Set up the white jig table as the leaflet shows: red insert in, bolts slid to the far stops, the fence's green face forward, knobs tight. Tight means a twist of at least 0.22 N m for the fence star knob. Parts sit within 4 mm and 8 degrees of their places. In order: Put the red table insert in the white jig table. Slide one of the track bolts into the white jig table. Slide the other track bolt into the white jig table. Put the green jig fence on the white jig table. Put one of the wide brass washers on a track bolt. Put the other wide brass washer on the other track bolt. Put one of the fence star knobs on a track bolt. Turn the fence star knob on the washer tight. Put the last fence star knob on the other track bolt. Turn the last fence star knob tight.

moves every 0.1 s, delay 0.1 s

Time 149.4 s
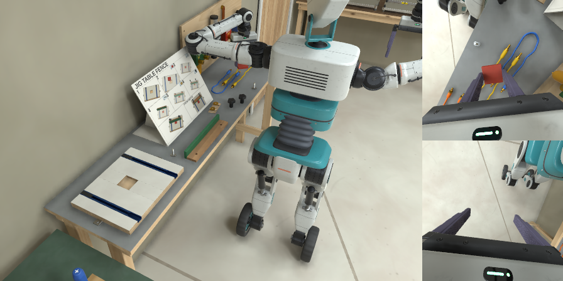C539 R713671598500600500410500544128e732638533 L544717675500600500402500478055e483669635

B494500504
B494500504
B495500503
B495500503
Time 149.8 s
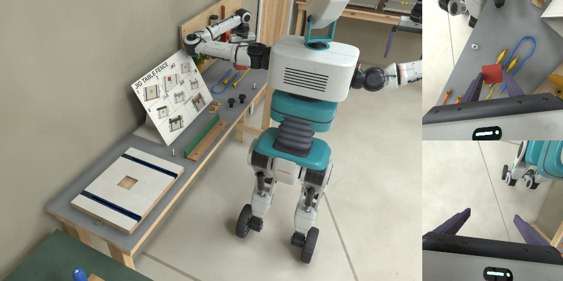C539 R712671596500600500410500543128e731638533 L542717672500600500403500477055e482669632

B495500503
B495500503
B495500503
B495500503
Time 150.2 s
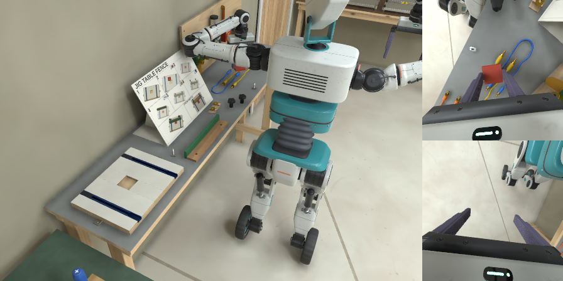C539 R710671596500600500409500542128e731638532 L540717670500600500403500476055e480669629

B496500503
B496500503
B496500502
B496500502
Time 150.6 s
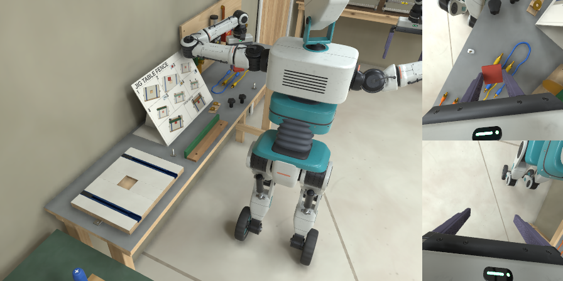C539 R709671595500600500409500541128e730638531 L538717668500600500403500475055e479669626

B497500502
B497500502
B497500502
B497500502
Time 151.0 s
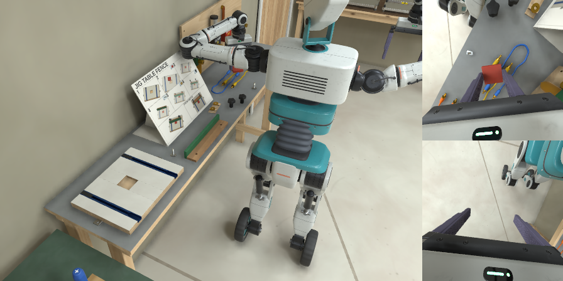C539 R708671594500600500409500541128e730638531 L537717666500600500403500475055e478669624

B498500502
B498500501
hold
B498500501
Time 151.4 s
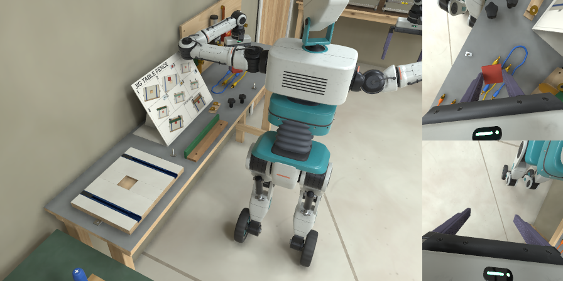C539 R708671594500600500409500540128e729638530 L536717665500600500403500474055e477669623

hold
hold
hold
B496500503
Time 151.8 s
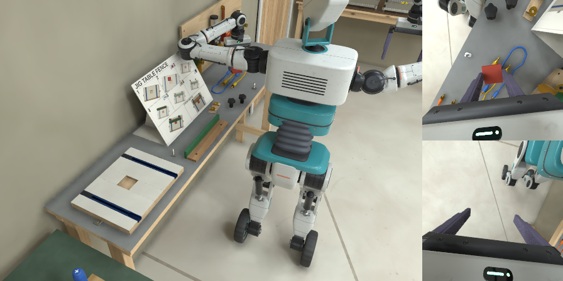C539 R708671593500600500408500540128e729638530 L536717664500600500403500474055e477669622

B488500508
B479500513
B470499518
B462499523
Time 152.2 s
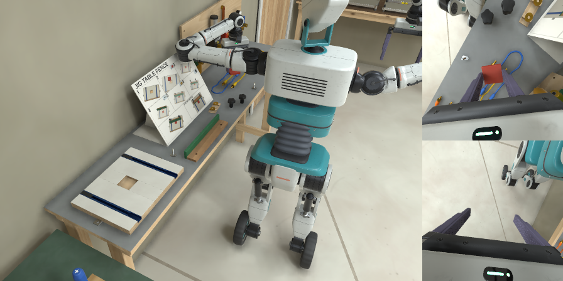C539 R704671591500600500407500538128e727638527 L530717656500600500404500471055e471669610

R500500500 B455499528
L499499499 B449499532
B443498536
B439498538
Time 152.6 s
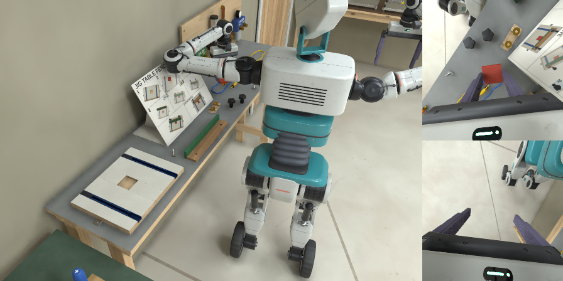C539 R693671581500600500404500529128e721638519 L513717630500600500407500463055e458669576

B436497540
B434497541
B432497542
L500500499 B433498542
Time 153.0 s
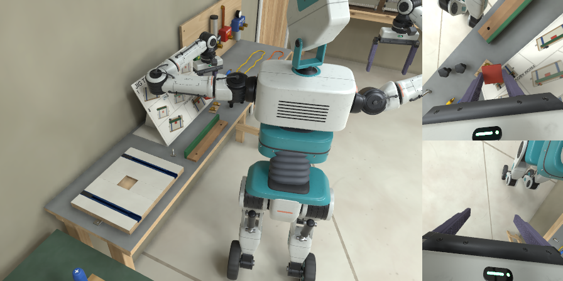C539 R679671565500600500401500517128e715638507 L495717591500600500413500451055e447669530

B435498541
B438498539
B442498537
B447498534
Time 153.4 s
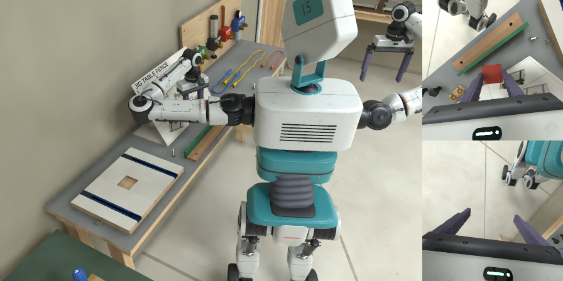C539 R667671548500600500400500504128e710638496 L481717550500600500420500441055e442669484

B452498530
B459499525
L501500501 B467500520
R500500501 B476500515
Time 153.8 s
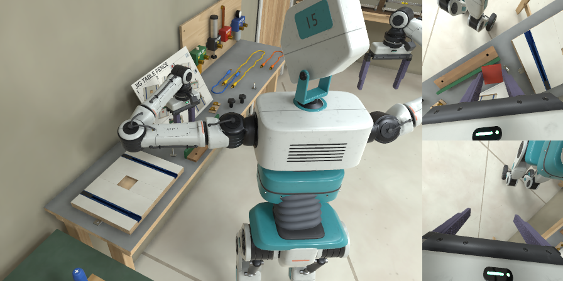C539 R661671535500600500400500495128e708638487 L475717521500600500425500434055e441669455

B485500510
B493500505
hold
L500500501
